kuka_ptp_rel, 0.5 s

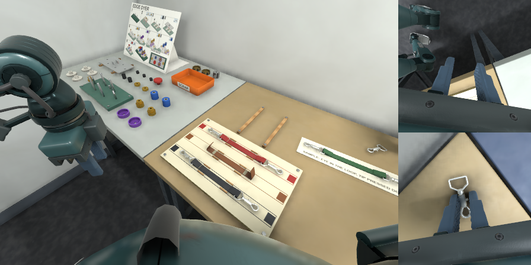R joints 98 89 -114 62 -92 69 54, 328 -739 14, 4 -21 -98, -98 -19 0, 15. L joints 106 49 -95 126 -78 90 -13, 351 166 141, 0 0 -100, 100 2 0, 32. Torso joints 315. Base. Camera 108 -12 445, 69 -12 -71, -16 -99 0

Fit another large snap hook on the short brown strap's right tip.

R: PTP_REL {A1 1.04, A2 0.69, A3 1.28, A4 0.73, A5 -1.37, A6 1.79, A7 0.04}
R: GRIP(0.0)
L: PTP_REL {A1 0.06, A2 0.34, A3 0.04, A4 0.32, A5 -0.01, A6 -0.04, A7 0.00}
